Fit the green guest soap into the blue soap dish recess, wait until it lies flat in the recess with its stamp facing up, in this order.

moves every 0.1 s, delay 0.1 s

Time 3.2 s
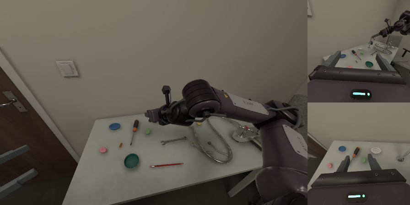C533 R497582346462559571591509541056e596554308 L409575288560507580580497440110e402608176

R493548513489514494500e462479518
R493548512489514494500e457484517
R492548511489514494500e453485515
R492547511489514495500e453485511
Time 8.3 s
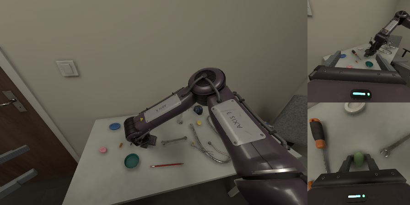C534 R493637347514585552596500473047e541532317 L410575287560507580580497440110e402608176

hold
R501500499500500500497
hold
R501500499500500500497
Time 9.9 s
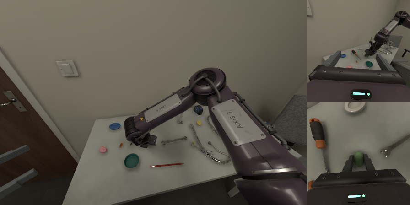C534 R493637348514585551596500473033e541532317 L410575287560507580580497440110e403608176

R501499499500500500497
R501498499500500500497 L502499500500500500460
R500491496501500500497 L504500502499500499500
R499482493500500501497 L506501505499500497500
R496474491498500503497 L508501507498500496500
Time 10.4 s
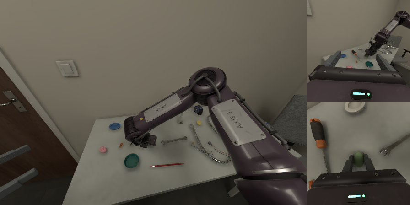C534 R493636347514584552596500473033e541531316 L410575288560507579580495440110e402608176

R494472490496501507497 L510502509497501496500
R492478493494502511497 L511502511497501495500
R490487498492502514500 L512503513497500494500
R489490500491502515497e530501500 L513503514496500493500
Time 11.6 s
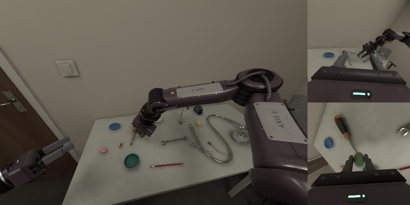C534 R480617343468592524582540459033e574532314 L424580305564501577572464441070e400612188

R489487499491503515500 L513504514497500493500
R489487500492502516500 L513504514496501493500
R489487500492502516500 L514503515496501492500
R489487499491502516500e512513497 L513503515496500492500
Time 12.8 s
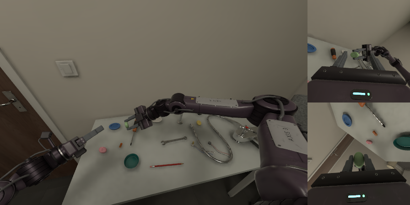C534 R463599343413549499535561429033e592551310 L442586328566493575551431449070e405620206

R490485500491503515500 L509502510497500494500
R491486500492502515500 L508502508497500495500
R492487500493502513500 L507502507498500497500
R494490500495502510500 L505501506499500497500
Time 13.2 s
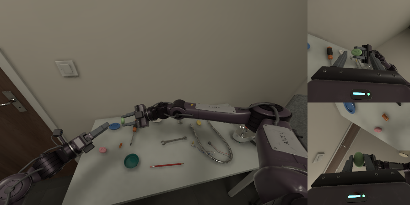C534 R459593344405531498520557421033e593558309 L446588332565491575545424452070e409623211

R496493500496501507500 L504501504499500497500
R498496499498500504500
hold
hold
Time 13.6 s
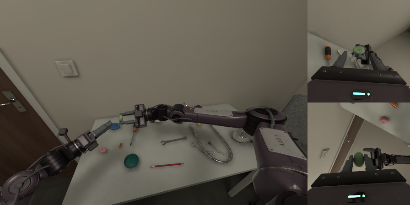C534 R457589344401517498511553416033e592561309 L448588335565489575541422454070e411623213

hold
hold
R499499499 L500499498
hold
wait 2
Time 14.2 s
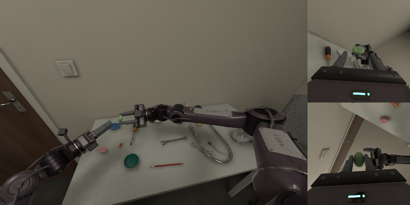C534 R456589344401517498511553416033e592561310 L448588335565489576541422454070e411623213

L508498508
L515496517
L516496518
L513497514499500500500
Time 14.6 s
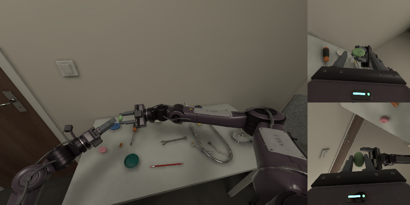C534 R456589344401517498511553416033e592561310 L452587340565489575541422454070e411624217

R500499498 L511497511
L509498509
L505499505
hold
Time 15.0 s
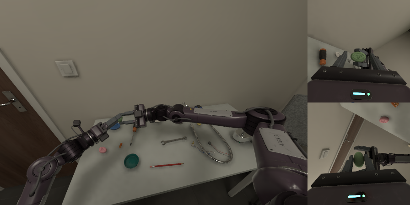C534 R456589344401517498511553416033e592561309 L457587345565490575541421454070e413623223

L500499499
L500499498500500500497
hold
L500499499
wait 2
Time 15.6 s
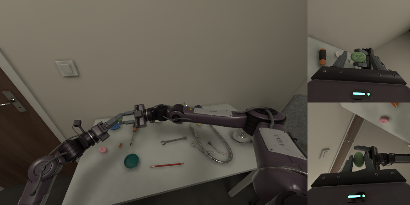C534 R456589344401517498511553416033e592561309 L457587345565490576541421454070e413623224

L500499499501500500497
hold
L500500498500500499497
hold
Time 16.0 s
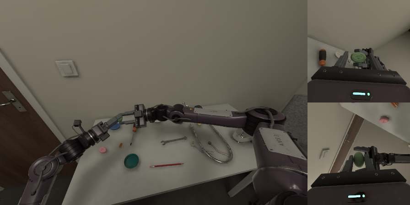C534 R456589344401517498511553416033e592561309 L457587345565490575541422454064e413623224

L500499499500500500497
hold
L500499499500500500497
hold
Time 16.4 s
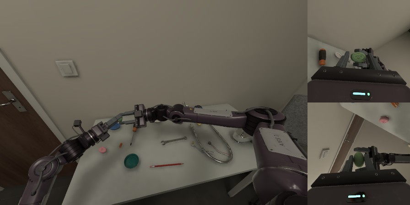C534 R456589344401517498511553416033e592561309 L457587345565489575541421454058e413623223

L500499498500500500497
hold
L500499499500500500497
hold
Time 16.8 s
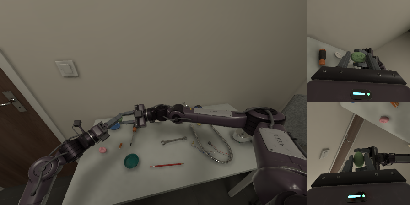C534 R456589344401517498511553416033e592561309 L457587345565490575541421454052e413623223

L500499499500500500497
hold
L500499499500500500497
L500499499501500500497
L500499499501500500497
L500499498500500500497
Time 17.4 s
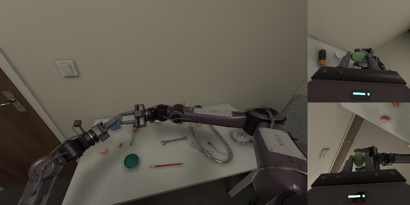C534 R456589344401517498511554416033e592561309 L457587345565489575541421454049e413623224

L500499498500500500497
L500499499500500500497
R500500499500501500527 L500499499500500500497
L500499499500500500497
R500499499500500500500
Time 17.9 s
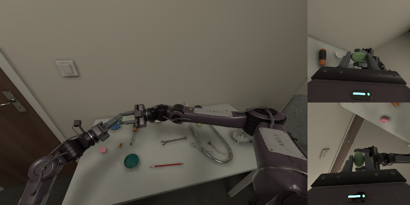C534 R456589344401517499510553416033e592561309 L457587345565490576541421454049e413623223

hold
L500499499501500500497
L500499499500500500497
L500499499500500500497
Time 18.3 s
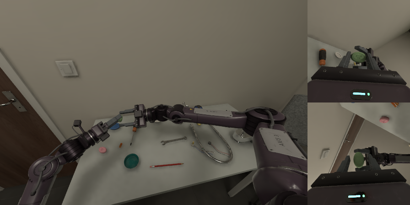C534 R457589344401517498510553416055e592562309 L457587345565490576541421454049e413623223

L500499498500500500497
R502499498 L498500497500500500497
R511498498 L492501490500500500497e500501493
R521496499 L486503484500500501497
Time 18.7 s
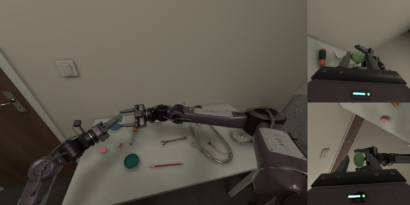C534 R457589344401517498510553416060e593561309 L457587345565490576541421454049e413623223

R529494499 L485508490497499506497
R531493499 L486512501494497511500
R526495500 L488515511493496514497
R519497500e511494491 L490516515493496515500
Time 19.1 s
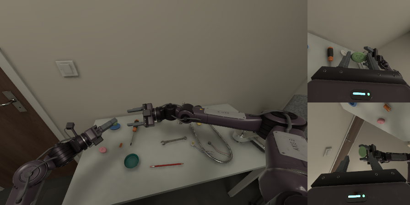C534 R468587344401517499510553416060e601560303 L451590342563499577549423459049e409622220

R510498499e504497496 L490516516492496515500
R503498499 L490515516492496515500
L490515515492497515500
L490515515492496515500
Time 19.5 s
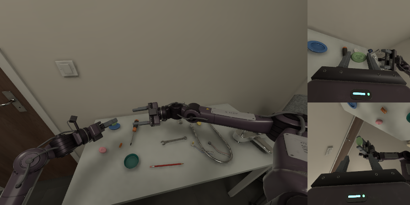C534 R474586344401517498510553416060e604559300 L446598349556522580568433471049e402616227

L490515515492496515500
L490515515492496515500
L490514514492496515500
L490514514492496515500
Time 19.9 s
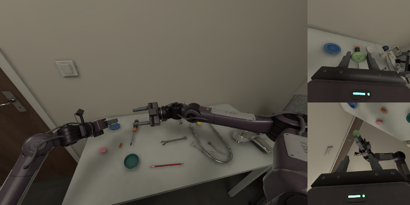C534 R474587344401517498510553416060e604559300 L442605357544544578583447483049e398609237

L490514515492496515500
L490514515493496515500
L489514514493496515500
L489513514492496515500e510486526
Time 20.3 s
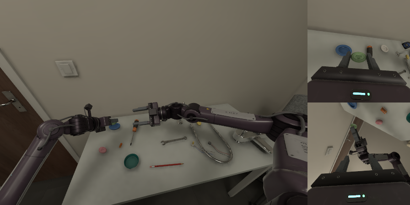C534 R474586344401517499510553416060e605559299 L438611363530560575593464492049e398602247

L489513514492496515500
L490513514492496514500
L490514513493497513500
L491515512495497511500
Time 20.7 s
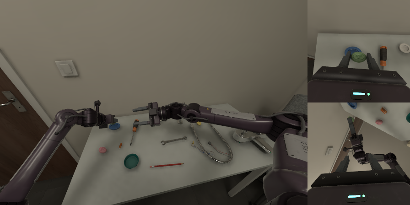C534 R474586344401517499510553416060e605559299 L433617370510573568599486501049e402595258

L494516510497498507500
L497515507
L499509503500500500497
L500503500501500500497
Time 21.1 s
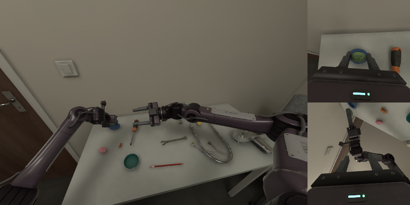C534 R474586344401517499510553416060e604559299 L430626376497578562600500505049e405592263

L500499499501500500500
hold
hold
L500499498
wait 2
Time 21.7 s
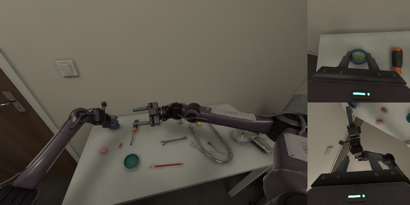C534 R474586344401517499510553416060e605559299 L430627376497578562600500505049e406592262

hold
L499507502
L499513504499500500500
L500512503
L500508501
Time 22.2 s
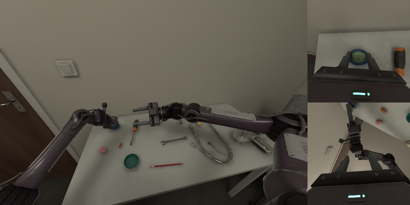C534 R474586344401517499510553416060e605559299 L430630377497579562600500505049e406592263

L500507499
L499506498
L499503498
hold
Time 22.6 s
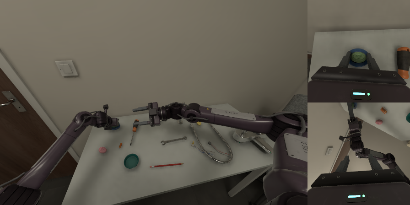C534 R474586344401517498510553416060e604559299 L430633378497579562600500505049e407593263

hold
L499500499500500500497
L499499499500500500508
hold
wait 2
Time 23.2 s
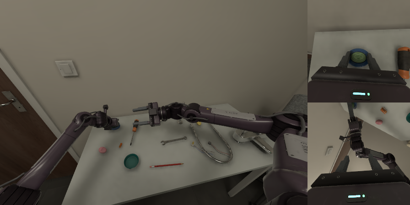C534 R474586344401517498510553416060e604559299 L429633378497579562600500505057e406593263

L500497498
L500490498
L500481496
L501473487
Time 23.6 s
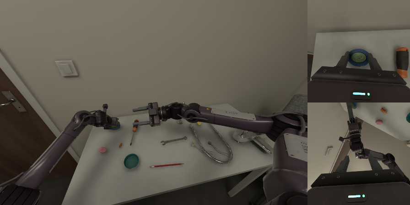C534 R474586344401517498510553416060e605559299 L430631378497579562600500505057e406592263

L501467477
L501464472
L500464471
L500469475
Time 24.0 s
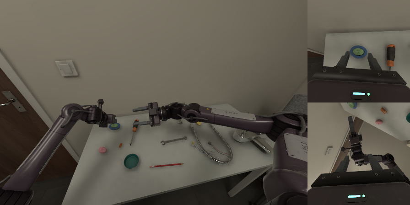C534 R474586344401517498510553416060e605559299 L430616368497578562600500505057e403591261

L500477481e494489502
L500488490e495490502
L500496496
hold
